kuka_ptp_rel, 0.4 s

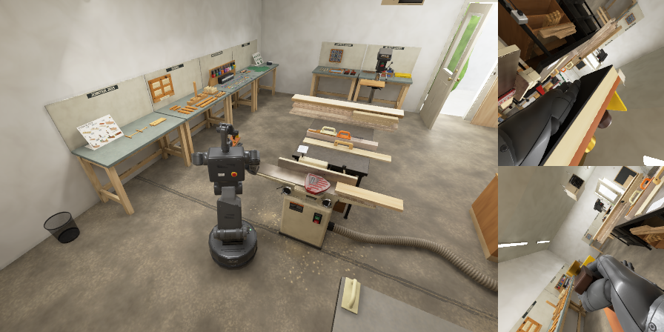R joints 34 4 -64 108 118 83 -23, 496 33 1161, 88 45 17, 44 -89 7, 0, tips 16 48 116, 21 53 124, 5 35 119, -11 42 118, -28 54 109. L joints 58 18 -86 60 -138 -49 25, 582 -48 1098, 19 -42 88, -36 81 47, 29, tips 54 -104 74, 27 -143 97, 4 -153 102, -18 -145 98, -40 -122 85. Torso joints 375. Base. Camera -1500 -121 2289, 80 -3 -59, -5 -100 -1

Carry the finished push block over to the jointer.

SET_base({forward -4.5, left -8.2, turn_left 0.00})
